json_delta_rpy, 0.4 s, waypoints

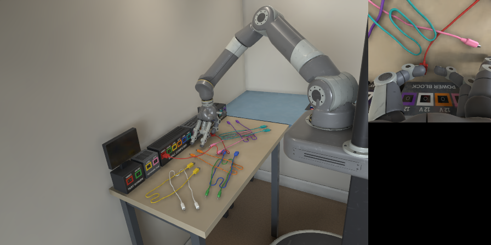R 629 -75 13, 0 -2 -100, -1 100 -2, 18, tips 0 -21 157, 30 124 157, 0 20 160, -30 125 157. Base. Camera -143 940 653, 63 -67 -40, -76 -64 -13

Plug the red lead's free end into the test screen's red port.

{"arm": {"position": {"x": -0.4, "y": -12.4, "z": -4.4}, "rotation": {"roll": 0.3, "pitch": 0.0, "yaw": 0.6}, "grip": 0.13, "thumb": {"thumb_x": 0.0, "thumb_y": -1.9, "thumb_z": 1.9}, "index": {"index_x": 0.0, "index_y": 0.9, "index_z": -0.6}, "middle": {"middle_x": 0.0, "middle_y": 0.3, "middle_z": 0.2}, "ring": {"ring_x": 0.0, "ring_y": 0.0, "ring_z": 0.2}}}
